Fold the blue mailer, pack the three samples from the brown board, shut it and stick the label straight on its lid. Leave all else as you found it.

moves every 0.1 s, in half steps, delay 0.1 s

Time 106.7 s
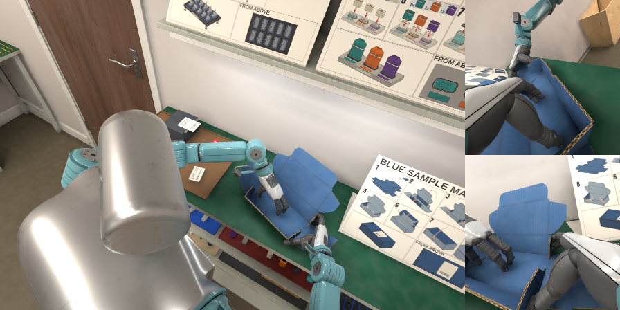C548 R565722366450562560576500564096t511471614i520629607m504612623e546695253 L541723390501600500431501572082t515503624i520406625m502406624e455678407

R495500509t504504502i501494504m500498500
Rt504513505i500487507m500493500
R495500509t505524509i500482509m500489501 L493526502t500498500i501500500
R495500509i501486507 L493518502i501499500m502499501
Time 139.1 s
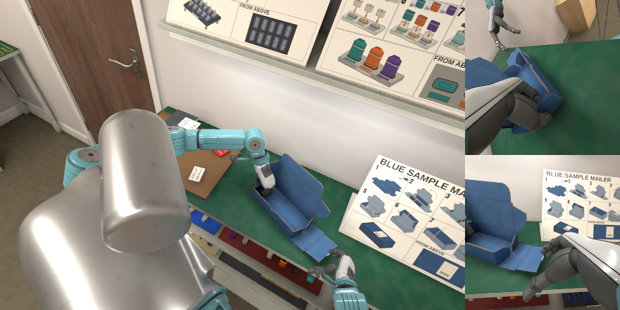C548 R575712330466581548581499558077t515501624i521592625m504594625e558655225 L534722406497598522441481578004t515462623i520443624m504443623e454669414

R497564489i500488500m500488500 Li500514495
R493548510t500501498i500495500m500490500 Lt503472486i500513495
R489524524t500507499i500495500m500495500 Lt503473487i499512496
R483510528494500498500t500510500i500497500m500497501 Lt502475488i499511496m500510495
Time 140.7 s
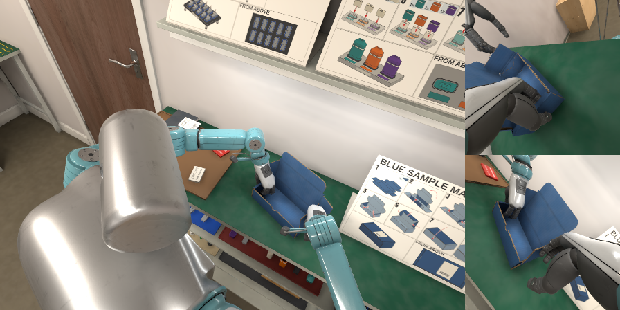C548 R565700355506600503528496596050t515516624i521584626m504578626e568669260 L534722406497598522441481578004t516462623i520442624m505443623e454669414

R497514547500420494500i500498500
R503522540501422498500i501500500
R505530533506424500500i501500500
R505536524510428501500i501500500
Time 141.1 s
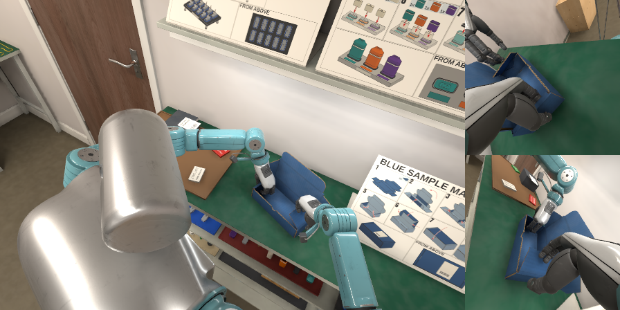C548 R564703365507599509471494595048t515515624i521579625m504578626e569667267 L534722406497598522441480578004t516462623i520443624m505444623e454669414

R504538516512440501500
R502536507512464503500
R501534502509486505500
R502530499
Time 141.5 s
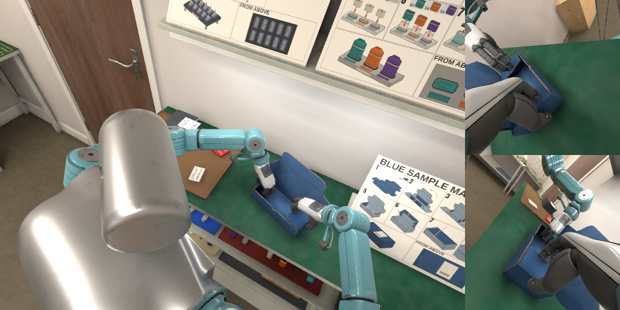C548 R565710368500598518440485578048t515515624i522579625m504578626e568671273 L534722406497598522441481578004t516462623i520443624m505444623e454669414

R501526498t500503500i500497500m500496500
R500528500495502494500t500505500i499491500m500495500
R498530501490502491500t500508500i499488500m500492500
R498526501486502490500t500508500i500492500m500499500
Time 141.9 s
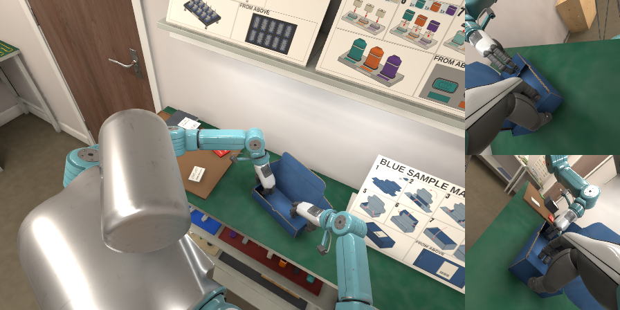C548 R565716368501598518440487579041t515519624i521574625m504574625e566673273 L534722406497598522441481578004t516462623i520443624m505444623e454669414

R501522498484502489500t500505499i500499499m500499499
R501516496484502489500i500503499
R501512496484502489500t501508498i500497499m500495499
R501508498488502490500t501506499
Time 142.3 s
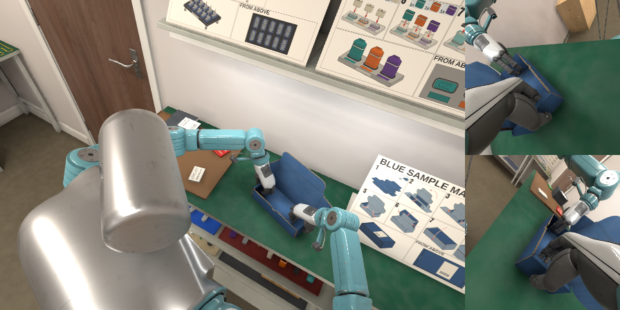C548 R565720367509599507440500580033t515524624i521572625m504572625e566673276 L534722406497598522441481578004t516462623i520443624m505444623e454669414

R501506498492500493500i500494500
R501504496t500504500m500497500
R501502496t500505499i500496499
R502500494505500506500t500507499i500495499m500497500
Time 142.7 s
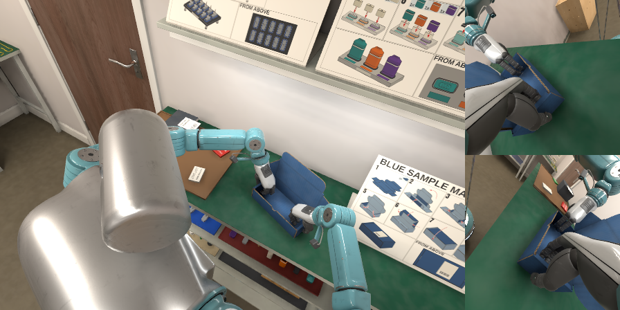C548 R565721367513599501441507580025t515528623i521567625m504568625e567672278 L534722406497598522441481578004t516462623i520443624m505443623e454669414

R502498494514498510500t501508499i500494499m500496500
R504494495526496518500t501508498i500494499m500496499e498510464
R504492495533496524500t501509498i499492498m500494498
R506494495531498524500t501511497i499492498
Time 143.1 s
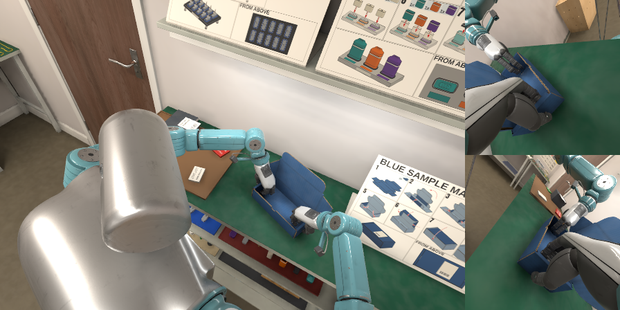C548 R565720366503599515439490579020t515530623i521565625m504565625e566673274 L534722406497598522441481578004t516462623i520443624m505443623e454669414

R503496497525498520500t501512497i499492498m500495499
R502498499521498514500t501513497i500492498
R500500500512498508500t501514496i500492498m500495499 Lt500477490i500508498
R497504503492500493500t502516495i500491497m501494498
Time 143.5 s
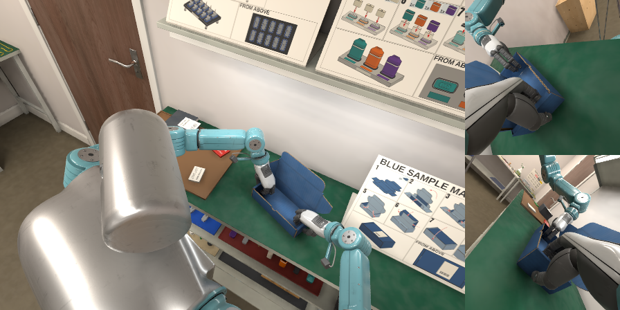C548 R566720366490594531441469574017t515531623i521563624m504564625e564677268 L534722406497598522441481578004t516462623i520443624m505444623e454669414

R494504507473502479500t502517495i500489497m501493498
R493506508464504473500t502518494
R494510507462506472500t501520494m500494498 Lt500479491i500507498
R497512503464506475500t501522493i499490497 Lm500508496
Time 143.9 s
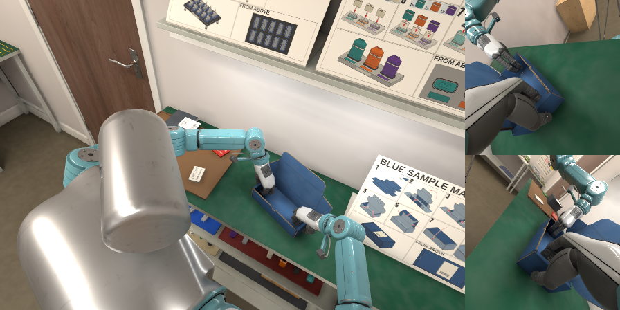C548 R565720366504599514439491579017t516529624i521561624m505561624e566674272 L534722406497598522441481578004t516462623i521443625m505444623e454669414

R498514501467504478500t502524491 Lt500480491i500506497
R500516500476504483500t502527490 Li500506498
R503516497t503528489m500495498 Lt500481492
R506516493499500502500t503530488m500494498 Lt500479491i500507498
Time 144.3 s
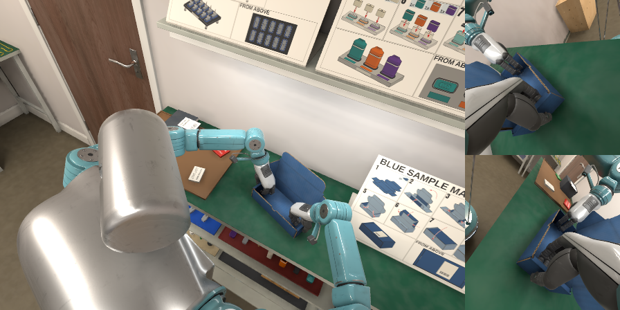C548 R565720367517598496442513580018t515527625i521559623m504561624e567670280 L534722406497598522441481578004t516462623i521442625m505443623e454669414

R507514492510498509500t503531488i500491497 Lt500478490i500508497
R507512492514498510500t503531488i500490497m500493498
R506510493512500510500t503531488i500488496m500492497 Li500507497
R504510495505500506500t503531487i499487495
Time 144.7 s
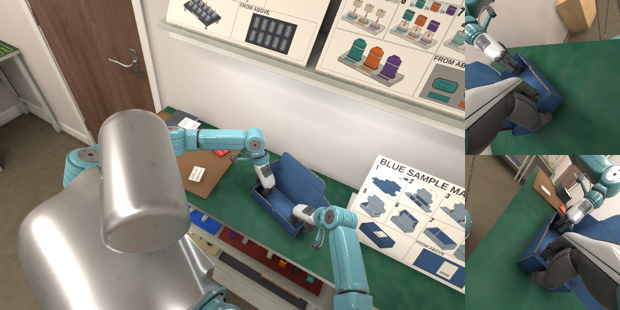C548 R565720366510599506440502580017t515529624i521560624m504562624e567671277 L534722406497598522441481578004t516462623i521443624m505443623e454669414

R503510497i499486495m501491496
Rt504531487i499485495m501490496 Lt500477490i499508498m500509496
Rt504532486i500484494 Lt501476489i499509497
Lm500509495
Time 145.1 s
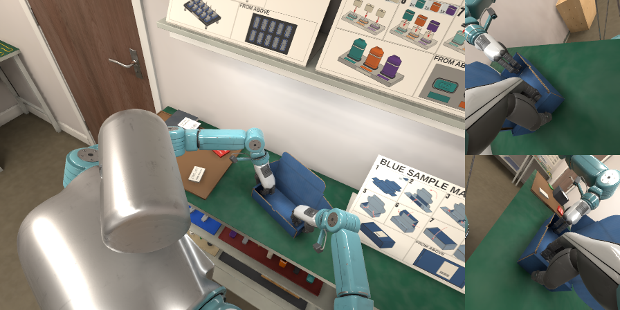C548 R566720366508599507440499580015t515531624i520560624m504561624e567672275 L534722406497598522441481578004t515462623i521442624m504443623e454669414

Rt504533485i500485494m500491496
Lt500477490m501509496
Rt503529487i499489496m500494498 Lt500477490i500507498m501508496
Rt503528487m500493498
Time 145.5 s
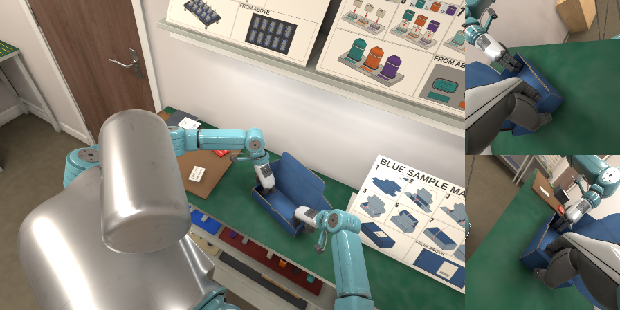C548 R566721365509599506440500580004t516537622i521555622m504556622e567672275 L534722406496598522441480578004t515462623i521443624m504444623e454669414

Lt500478491
Rt503525489 Lt500479491i500506498
R498504508495496494500t501512496i500495498m500497499 Lt500480491m500507496
R500502513487490488500t500500501i501507503m500504502
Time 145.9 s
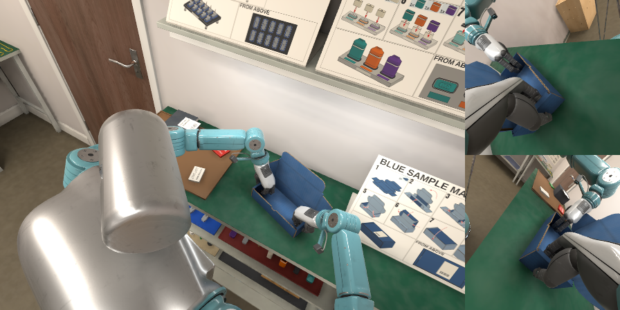C548 R566721366510599505439502579004t515536623i521555623m504556623e567671276 L534722406496597522441480578004t515463623i521443625m504444623e454669414

R505500512492490493500t501513497i500499500m500500501 Lt500480492i499505498
R508500507507494506500t502526490i499490496m500495498 Lt500479491
R509498498522496519500t504533485i499483492m501491496
R505494497531496528500t503529486i499485493 Lt500477490i500507498
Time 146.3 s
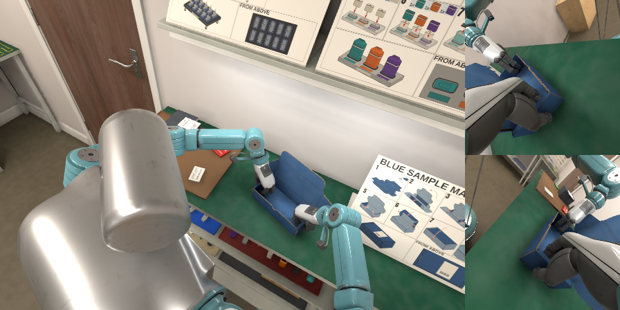C548 R567721367509599506435501576004t516537623i520556624m504557624e567671279 L534722407496597522441480578004t515463623i521443624m504444622e454669414

R504492499532496526500t503527488i500485494m501491496e492520471 Lm501507497
R502494499529498521500t502524489i500486494e492518479 Lt500476489
R500496500522498517500t502523490i500487494m500491496 Lt500477490
R499498502516498515500t502520492i498487495m500491496
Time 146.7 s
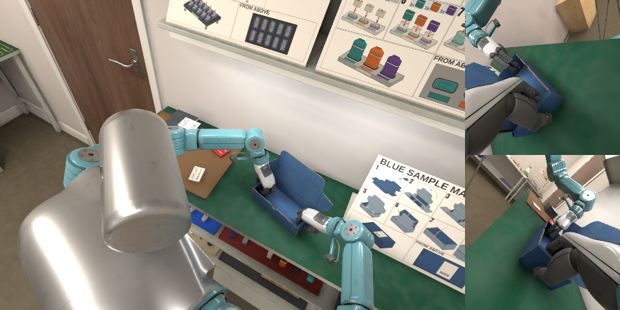C548 R568720366492596527436475572004t516539623i522557624m505558625e565675272 L534722407496598522441480578004t516463623i521443625m505444623e454669414

R497500503503498503500t501518493i498489495m500492496 Li500506498
R494502507487500488500t501516494 Lt500478491
R491502508475502480500t501515495i499490496 Lt499479491
R493504508473504478500t501515495m500493496 Li499505498m500506497
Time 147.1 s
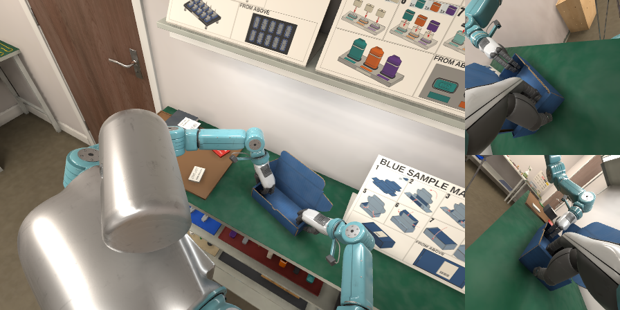C548 R568720366494597524435478573004t516538623i521557624m504558625e565676272 L534722407496598522441480578004t516463624i521443625m505445623e454669414

R496502507480504482500
Rt502516494i500492497 Lt499480491
Rm500495497 Lt500479491i500506498
hold
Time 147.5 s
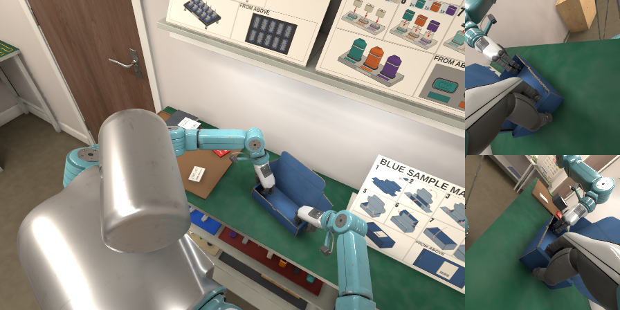C548 R568721367504599513435493576004t516537624i521556624m504557624e567672276 L534722407496597522441480578004t516463623i521443624m505445623e454669414

Lt500477490
Rt501511496i500495498m500496498 Lt500485494i500504499m500504498
Rt500503500i500499500m500499500 Lt500496499i500501500m500501500
Rt500499500i500501500m500501500 Lt500501500i500499500m500499500
Rt500499500i500502500m500502500 Lt500501500i500498500m500498500
Rt500499500i500502500m500502500 Lt500501500i500497500m500497500
Rt500498500i500503500m500503500 Lt500501499i500497500
Rt500498499i500502500 Li500497500m500499500
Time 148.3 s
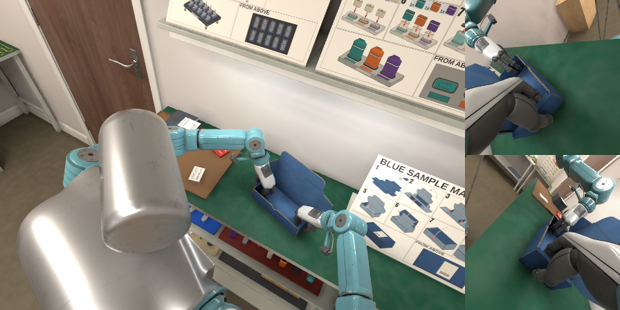C548 R568721367504599513435493576009t516534624i521558624m504559625e567672276 L534722406497598522441480578009t516467624i521442624m504443623e454669414

Ri500501500 Li500497500
Ri500499500
Lt499499500i500497501
R501498502t500495500i500505500m500505500 L501496502493498496500t499506500i500492501m500494501
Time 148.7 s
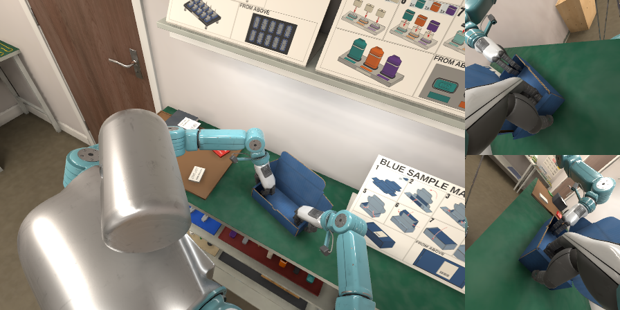C548 R568721367504599513435493576013t515532623i521560624m504561625e567672276 L534722406497598522441480578012t516468623i521440624m504442623e454669414

R508492509500496500500t500490501i500511501m500510501 L500486508473494479500t499512500i500485501m500488501
R511478514500494500500i500511501m500510501 L497470516460490467500t500512501i500489501m500488502
R505456510500496500500t500493501i500508501 L496450513472494475500t500507501i500496501
R502438501499504502500t500497500i500503500m500502500 L500438500490494491500i500499500m500495501
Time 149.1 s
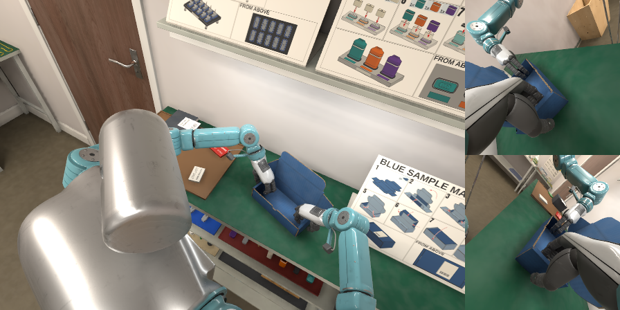C548 R569719368504599513433493574029t515525624i521568625m504569625e567671278 L535719407508599505437501577032t515477624i521427625m504432624e448672416

R500434492498526506500t500494500i500507500m500506500e518470474 L512434481499484502500t500506500i500495500m500492500
R501440488495550509500t500489500i500511500m500511500 L525446464501468504500t500511500i500489500m500487500
R503454482495566511500t500487500i500513500m500513500 L545474446500450508500t500515500i500486500m500485500
R505466476494576513500t500490500 L557506435498444508500
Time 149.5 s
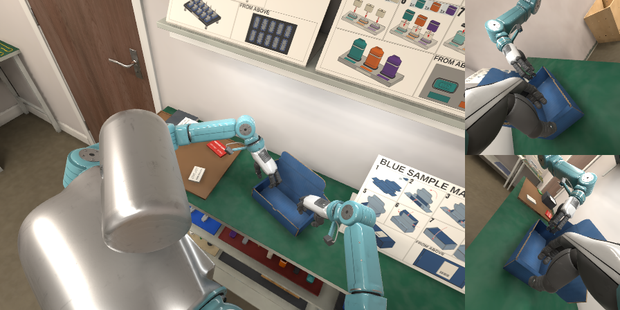C548 R569706367503599510448492585043t515518624i521576625m504576626e570666274 L537706404511599503427506568047t515484624i521422626m504422625e447669418

R508482467494580515500 L550544444497458503500i500494500
R512492466495582515500 L534570462499476502500
R516498467495582515500 L516576482500488500500i500499500
R524500469495582517500 L504564493e498522485
